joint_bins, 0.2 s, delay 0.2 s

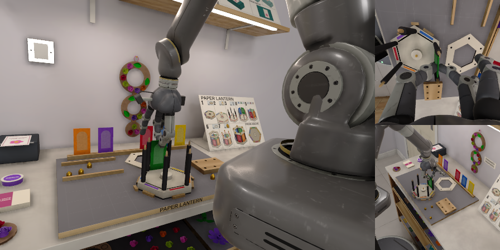R joints 23 20 11 123 -17 37 6, 514 -114 141, 10 -3 -99, 92 -37 11, 0, tips 0 -11 175, 30 95 176, 0 10 177, -30 102 174. Torso joints 767. Base. Camera 38 386 351, 58 -78 -21, -78 -61 10

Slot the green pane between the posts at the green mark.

128 128 128 128 128 128 128 0 128 123 130 128 128 128 128 134 130 128 126 130 128 128 128 128
